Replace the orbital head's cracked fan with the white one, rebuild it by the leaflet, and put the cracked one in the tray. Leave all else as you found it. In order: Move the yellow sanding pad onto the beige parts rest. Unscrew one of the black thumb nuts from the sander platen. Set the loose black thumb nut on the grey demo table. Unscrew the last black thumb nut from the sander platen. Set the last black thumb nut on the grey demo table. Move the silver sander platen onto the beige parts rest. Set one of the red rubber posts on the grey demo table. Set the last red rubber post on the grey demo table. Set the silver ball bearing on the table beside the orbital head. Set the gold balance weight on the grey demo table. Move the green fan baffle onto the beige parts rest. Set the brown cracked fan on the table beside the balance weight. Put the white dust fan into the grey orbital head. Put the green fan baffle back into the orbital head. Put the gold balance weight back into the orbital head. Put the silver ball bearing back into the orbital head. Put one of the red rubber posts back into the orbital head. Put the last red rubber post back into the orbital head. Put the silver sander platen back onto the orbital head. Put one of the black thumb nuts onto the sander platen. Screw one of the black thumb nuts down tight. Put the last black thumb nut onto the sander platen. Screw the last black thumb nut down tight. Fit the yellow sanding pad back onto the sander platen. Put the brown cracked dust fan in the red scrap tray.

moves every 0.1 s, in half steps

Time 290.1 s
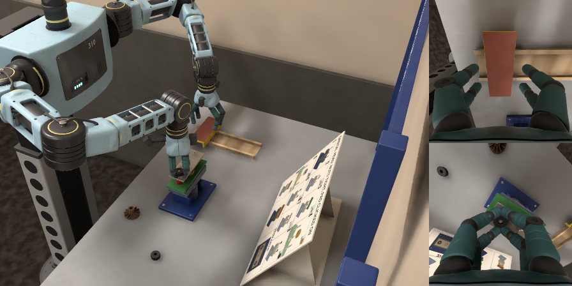C539 R477713489500600500496500600000t519495631i519506630m481506630r481494630e420649438 L495735577500600499590500456070t519543631i519457631m481457631r481543631e469651644

R498502499500638500500
R498500499500600500500
R498500499500558500500
hold
Rt500507497i500491496m500490495r500509496
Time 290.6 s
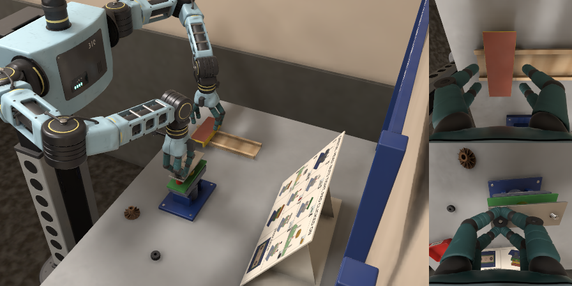C539 R476713489500600499548501588000t519495631i519506630m481506630r481494630e420648439 L495735577500600499590500456070t519543631i519457631m481457631r481543631e469651644

hold
hold
R498502499501454498500t499505497i500492496m500491496r500507496
R496502499501406498500t499499499i500498499m500498499r500501499
R496502499500370500500t499493500i500505500m500506500r500494500
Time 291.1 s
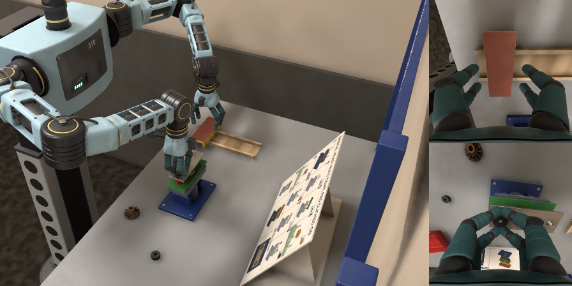C539 R477713489501600500522500598000t519495630i519507630m481504630r481495629e420648438 L495735577500600499590500456070t519543631i519457631m481457631r481543631e469651644

R496500499500356500500t500491501i500507501m500511502r500491502
R498500499500352500500t500490501i500508501m500512501r500490502
R498502499500352500500t500492501m500510501r500494501
R496502499500352500500t500497500m500503500r500497500
R496502501498352499500t500501500i500501500
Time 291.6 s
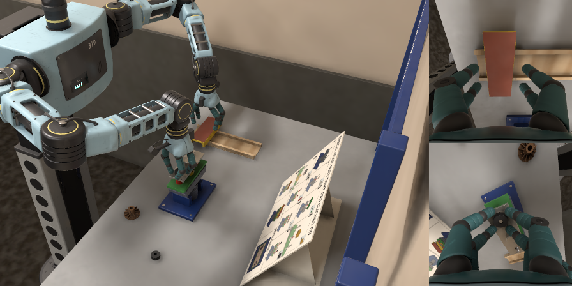C539 R477713489500600500428500569015t519484631i519515631m481516631r481485631e420649438 L495735577500600499590500456070t519543631i519457631m481457631r481543631e469651644

R496502501499350497500t500502500m500498500e501494498
R496502499501350498500r500501500 Le506494496
R498500499500350500500
R498500499500352500500
R498500499499352497500
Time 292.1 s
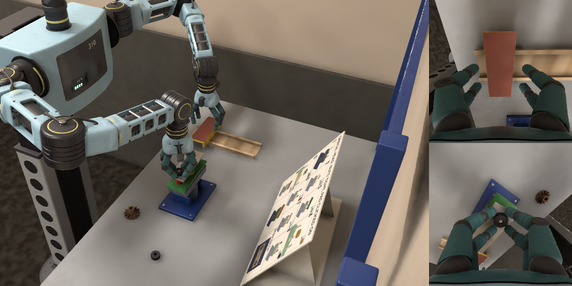C539 R477713489500600501404500472013t519485631i519515631m481515631r481486631e420648438 L495735577500600499590500456070t519543631i519457631m481457631r481543631e470650644

R498502499501352498500
R496502499501350498500
R496502499500350500500
R496502499498350499500e502494501
R498500499498352499500
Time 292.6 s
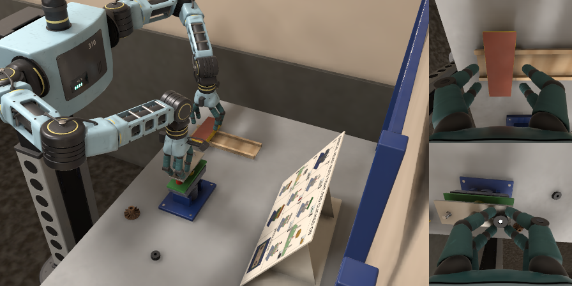C539 R476713489500600500476500403013t519486631i519515631m481515631r481486631e420648438 L495735577500600499590500456070t519543631i519457631m481457631r481543631e470650643

R498500499501352498500
R498500499501352498500
R496502499500352500500
R496502499500350500500
R496502499500350500500
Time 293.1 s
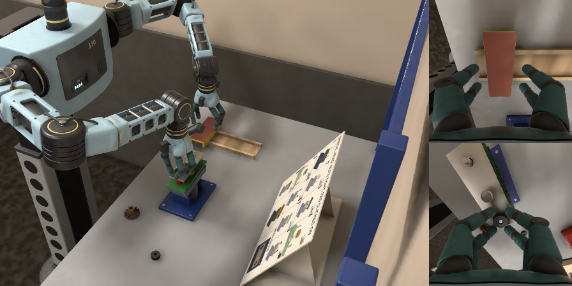C539 R476713489500600500571500430013t519486631i519515631m481515631r481486631e420648438 L495735577500600499590500456070t519543631i519457631m481457631r481543631e470650643

R498502499500350500500
R498502499500352500500e502496501
R498502499500352500500
R496500499500352500500
R496500499500358500500
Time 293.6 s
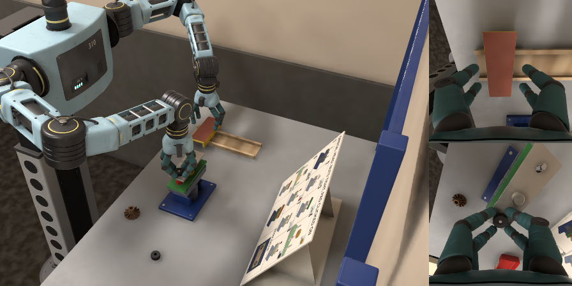C539 R476713489500600500597500526013t519486631i519515631m481515631r481486631e420648438 L495735577500600499590500456070t519543631i519457631m481457631r481543631e470650643

R498500499501396498500
hold
hold
hold
R496502499
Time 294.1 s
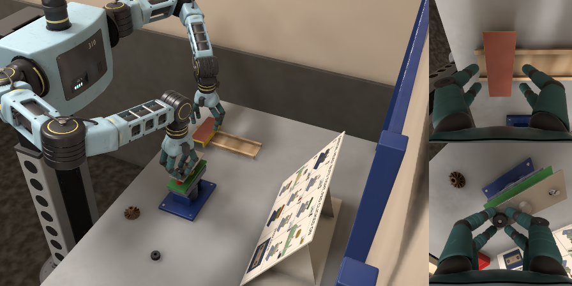C539 R477713489500600501582499558013t519486631i519515631m481515631r481486631e420648438 L495735577500600499590500456070t519543631i519457631m481457631r481543631e470650643

hold
R496502499500502500500t500505500i500495500m500495500r500504500
R496502499500508500500
R496502499500518500500t500505500i500495500m500495500r500504500
R498500499500526500500t500505500i500495500m500495500r500505500
R498500499500550500500t500505500i500495500m500495500
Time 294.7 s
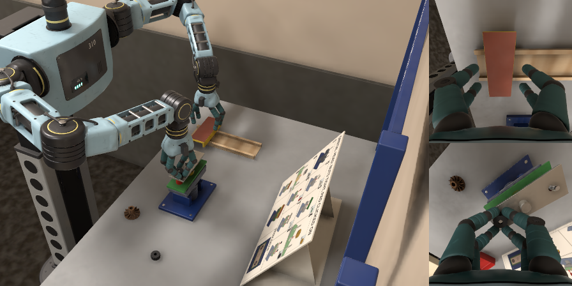C539 R476713489500600500587500549001t519492631i519509631m481509631r481491631e420648438 L495735577500600499590500456070t519543631i519457631m481457631r481543631e470650643

R498500499500586500500t500505500i500495500m500495500r500505500
R496502499500616500500t500502500i500497500m500498500r500503500e502494501
R496502499500634500500t500505498i500494497m500493497r500506498
R496502499500642500500t500509495i500488493m500487493r500511494
R498502499500644500500t500511494i500484491m500483491r500515492
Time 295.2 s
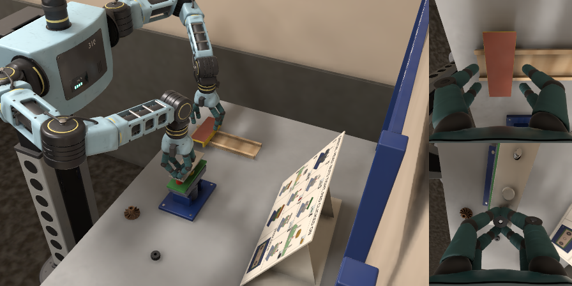C539 R476713489500600500595500469000t519494631i519506631m481506631r481494630e420648438 L495735577500600499590500456070t519543631i519457631m481457631r481543631e470650643

R498502499500646500500
R498500499500646500500t500511495r500514493
R496500499500646500500i500485493m500484492
R496500499500644500500e504496501
R498502499498644499500
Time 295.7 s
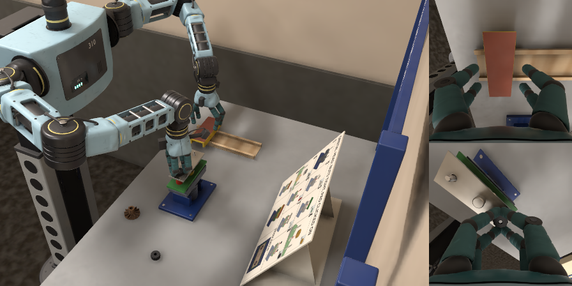C539 R476713489500600500524500403000t519495631i519506631m481506631r481495630e420648438 L495735577500600499590500456070t519543631i519457631m481457631r481543631e470650643

R498502499498646499500
R498500499498646499500i500485492
R496500499501646498500
R496502499501644498500
R496502499500644500500e501496498
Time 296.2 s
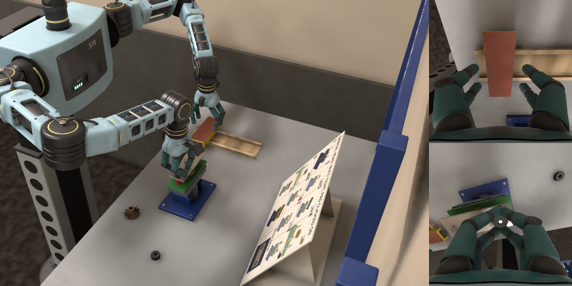C539 R476713489500600500430500428000t519495631i519506631m481506631r481495630e420649438 L495735577500600499590500456070t519543631i519457631m481457631r481543631e470650643

R498502499500646500500
R498500499500646500500
R498500499500646500500
R496500499500646500500
R496502499500644500500
